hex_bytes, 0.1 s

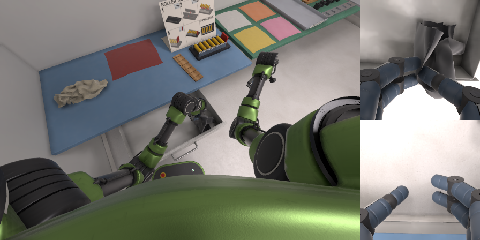R 459 681 547, 0 100 0, -82 0 -58, 28, tips 0 -23 146, 12 22 147, -12 22 147. L 97 679 326, 10 99 5, 87 -11 47, 0, tips 0 6 141, 12 -7 144, -12 -7 144. Base. Head -9 66. Camera 1544, 0 91 41, 100 0 0

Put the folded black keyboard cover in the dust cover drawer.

800800800800800800C7080080080080080080080080080080279B8457B380E7FAFFF800800800800800800800800800800800800800800
